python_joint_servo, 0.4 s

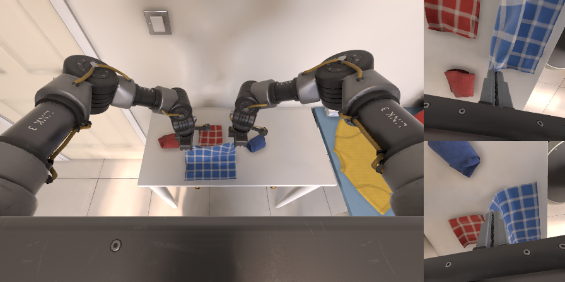R joints 78 9 -121 80 -55 -10 73, 517 -110 917, 7 0 -100, -100 1 -7, 2. L joints 76 6 -124 77 -51 -10 72, 514 101 896, 8 0 -100, -100 1 -8, 2. Torso joints 944. Base. Head 0 60. Camera 117 0 1623, 50 0 -87, 0 -100 0
right.servo_j([1.360, 0.157, -2.106, 1.394, -0.958, -0.177, 1.266])
right.gripper.move(0.002)
left.servo_j([1.334, 0.110, -2.166, 1.348, -0.895, -0.179, 1.260])
left.gripper.move(0.002)
torso.move(0.944)
base.move(0.000, 0.000, 0.000)
head.move(0.000, 1.046)

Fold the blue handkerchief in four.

right.servo_j([1.318, 0.101, -2.123, 1.171, -0.932, -0.054, 1.142])
right.gripper.move(0.000)
left.servo_j([1.282, 0.048, -2.186, 1.104, -0.869, -0.042, 1.136])
left.gripper.move(0.000)
